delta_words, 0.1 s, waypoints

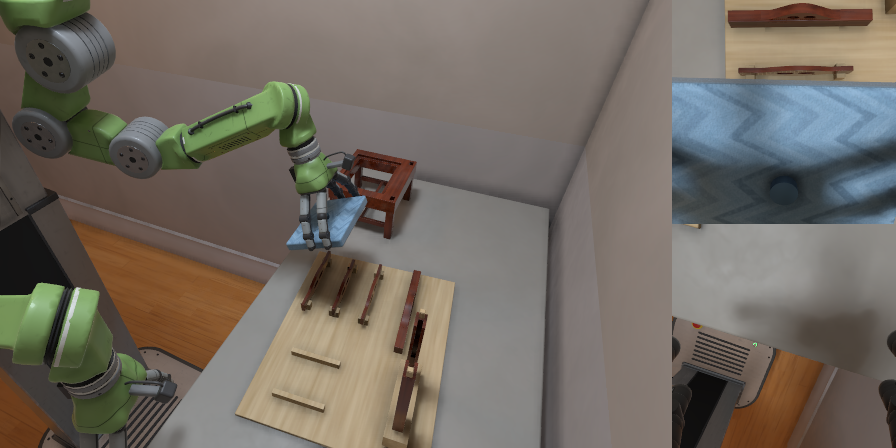R -284 606 263, 1 100 1, -5 1 -100, 126, tips 18 -74 147, 18 74 147, -18 74 147, -18 -74 147. L 1 541 658, 37 92 -15, -36 -1 -93, 126, tips 18 84 140, 18 -84 140, -18 -84 140, -18 85 139. Base. Camera 735, 0 64 77, 100 0 0

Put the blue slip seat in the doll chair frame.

R near 1 ccw 1 L right 30 up 20 away 100 tipright 1t500468509i500552509m500550510r500447510 B500500500
